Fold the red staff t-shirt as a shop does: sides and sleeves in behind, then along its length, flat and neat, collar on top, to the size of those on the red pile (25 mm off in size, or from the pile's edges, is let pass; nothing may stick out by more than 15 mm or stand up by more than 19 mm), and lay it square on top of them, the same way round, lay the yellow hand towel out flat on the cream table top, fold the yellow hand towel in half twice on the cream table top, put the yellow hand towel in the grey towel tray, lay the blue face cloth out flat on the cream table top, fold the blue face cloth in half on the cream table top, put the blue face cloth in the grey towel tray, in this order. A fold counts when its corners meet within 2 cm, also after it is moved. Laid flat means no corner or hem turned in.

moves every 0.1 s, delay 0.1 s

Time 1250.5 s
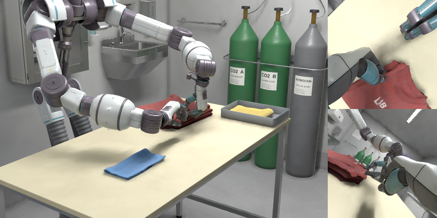C517 R521668758543567560539426555007t521544653i530572655m506572655e387628737 L530671799438564545447424537000t522456654i530436655m505438655e525596895

L500500500
hold
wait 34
L500498500500500501500
L500497500
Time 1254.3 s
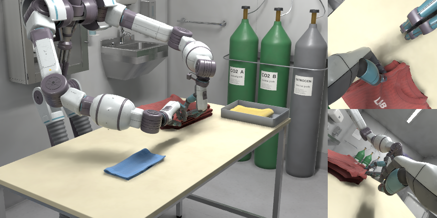C517 R521668758543567560539426555007t521544653i530572655m506572655e387628737 L530671799438564545448423537000t522456654i530436655m505438655e525596895

L500496500
L500495500
L500494500
L499494500
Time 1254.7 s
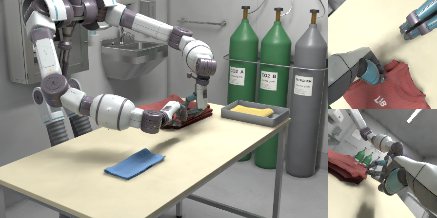C517 R521668758543567560539426555007t521544653i530572655m506572655e387628737 L530669799437564545448423537000t522456654i530436655m505438655e525595895

L499494500
L500494501500501500500
L500495501
L500497500500500500500
